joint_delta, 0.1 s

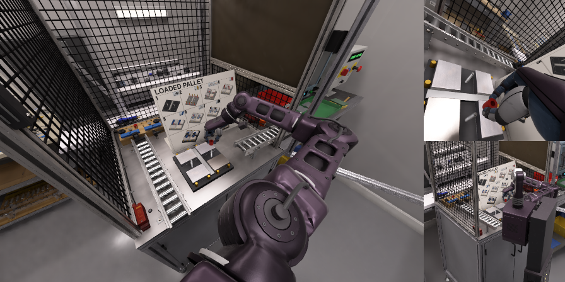R joints 104 116 -101 108 115 -63 -44, 303 -443 114, 6 10 -99, 86 50 10, 6, tips 13 26 104, 13 52 105, 5 36 56, -9 35 50, -18 34 45. Torso joints 687. Base. Head -60 43. Camera 90 -76 513, 36 -63 -68, -87 -50 0

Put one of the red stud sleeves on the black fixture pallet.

R506463490446549436406494t501505499i501495499m500500500r500500500l500500499 B500500500
